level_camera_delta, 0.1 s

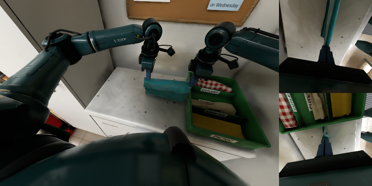R 249 315 336, 3 100 7, -26 7 -96, 2. L 46 317 388, 2 100 6, -25 6 -97, 2. Base. Camera 505, 0 75 66, 100 0 0

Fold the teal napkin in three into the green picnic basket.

R507471501503500499503 L506471502502500500503 B500500500
